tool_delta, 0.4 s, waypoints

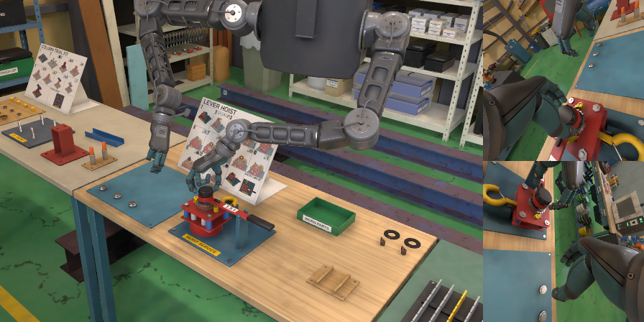R -274 766 1444, -38 91 16, 16 23 -96, 57, tips 15 11 124, 23 83 126, 6 83 126, -10 40 66. L -97 792 1331, 0 100 -2, 98 0 18, 52, tips 15 -13 125, 23 -80 126, 6 -81 126, -10 -41 64. Base. Camera 947, 1 46 89, 100 -2 0

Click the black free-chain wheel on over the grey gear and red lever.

Rt500500500m500500500r500500499 L496504482500500500499t500500500i500501500m500500500r500501501 B500500500
